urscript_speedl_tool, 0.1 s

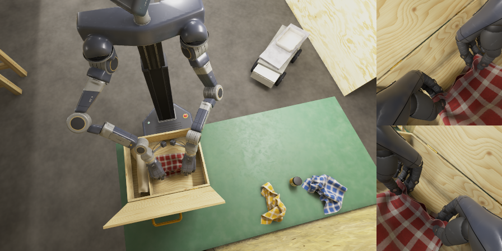R -148 1177 204, 14 99 1, 42 -5 -91, 0, tips 16 43 123, 20 58 126, 4 57 125, -13 50 121, -28 52 109. L -28 1176 225, -13 99 -4, 8 5 100, 0, tips 17 -44 122, 22 -58 126, 5 -57 125, -12 -52 122, -28 -53 109. Base. Camera 2060, 0 92 39, 100 0 0

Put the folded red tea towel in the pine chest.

speedl(in_tool([0.000, 0.000, 0.000, 0.00, 0.00, 0.00]), a=5) # right
rq_move(255) # right
set_thumb([0.000, 0.000, 0.000]) # right
set_index([0.000, 0.000, 0.000]) # right
set_middle([0.000, 0.000, 0.000]) # right
set_ring([0.000, 0.000, 0.000]) # right
set_little([0.000, 0.000, 0.000]) # right
speedl(in_tool([0.000, 0.000, 0.000, 0.00, 0.00, 0.00]), a=5) # left
rq_move(255) # left
set_thumb([0.000, 0.000, 0.000]) # left
set_index([0.000, 0.000, 0.000]) # left
set_middle([0.000, 0.000, 0.000]) # left
set_ring([0.000, 0.000, 0.000]) # left
set_little([0.000, 0.000, 0.000]) # left
set_base([0.000, 0.000, 0.00])
